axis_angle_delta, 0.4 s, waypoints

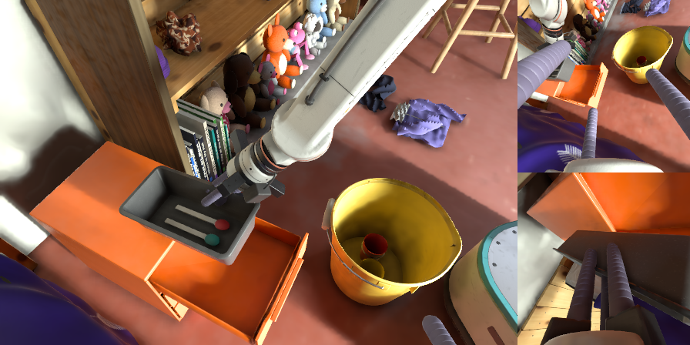R 761 -388 414, 64 -19 -75, -69 30 -66, 19. L 569 -21 558, -16 -88 -44, -93 29 -23, 116. Camera 744 -20 940, -13 -60 -79, -97 24 -3

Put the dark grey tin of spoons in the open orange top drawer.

right position: -6.6 6.1 -1.8; rotation: 0.67 0.74 0.00 10.3; gripper: 0.0
left position: 0.0 0.0 0.0; rotation: -0.14 -0.88 0.45 0.1
